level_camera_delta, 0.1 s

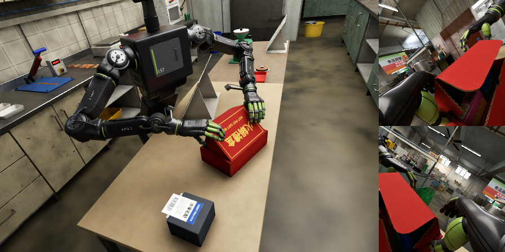R 18 523 663, 55 83 2, 83 -55 -15, 68, tips 16 4 124, 22 87 126, 4 88 125, -12 89 121, -28 91 109. L 197 563 815, -10 81 -58, -5 57 82, 57, tips 15 -11 124, 21 -83 125, 4 -83 125, -12 -84 122, -28 -86 109. Base. Camera 1455, -8 56 82, 99 14 0

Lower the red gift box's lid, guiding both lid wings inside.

R492452510500514510501t500500500i500500500m500500500r500500500l500500501 L500501500500500500498t500500500i500502500m500500500r500500500 B500500500
